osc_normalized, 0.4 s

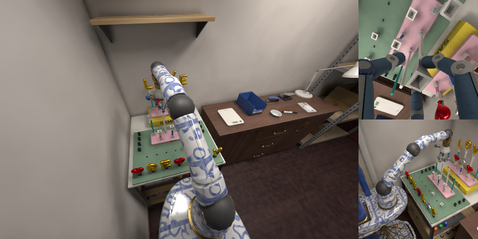R 641 88 308, -4 0 -100, 100 0 -4, 25, tips 0 -31 146, 15 5 143, -14 5 143. Base. Head -14 45. Camera 19 131 813, 68 -17 -71, -24 -97 0

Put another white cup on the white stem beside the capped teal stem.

[-0.001, 0.004, -0.048, 0.000, 0.001, 0.014, 0.85, 0.000, 0.000, 0.000, 0.000, 0.000, 0.000, 0.000, 0.000, 0.000, 0.000, 0.000, 0.000, 0.000, 0.000]
